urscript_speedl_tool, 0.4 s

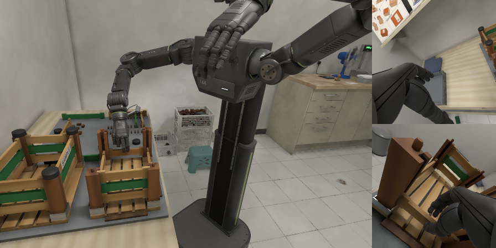R -216 475 751, 3 100 1, 27 0 -96, 17, tips 13 24 105, 20 54 105, 5 54 105, -8 34 55, -18 33 50. L 66 71 398, 0 100 0, 72 0 69, 81, tips 13 10 103, 18 -89 104, 3 -90 105, -11 -90 102, -24 -88 86. Base. Camera 570, 3 42 91, 100 -7 0

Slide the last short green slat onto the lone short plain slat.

speedl(in_tool([0.022, -0.135, -0.031, -0.03, -0.01, 0.51]), a=5) # right
rq_move(200) # right
set_thumb([0.000, 0.000, 0.000]) # right
set_index([0.000, 0.000, 0.000]) # right
set_middle([0.000, 0.000, 0.000]) # right
set_ring([0.000, 0.000, 0.000]) # right
set_little([0.000, 0.000, 0.000]) # right
speedl(in_tool([-0.001, 0.000, 0.000, 0.00, 0.00, 0.00]), a=5) # left
rq_move(0) # left
set_thumb([0.000, 0.000, 0.000]) # left
set_index([0.000, 0.000, 0.000]) # left
set_middle([0.000, 0.000, 0.000]) # left
set_ring([0.000, 0.000, 0.000]) # left
set_little([0.000, 0.000, 0.000]) # left
set_base([0.000, 0.000, 0.000])
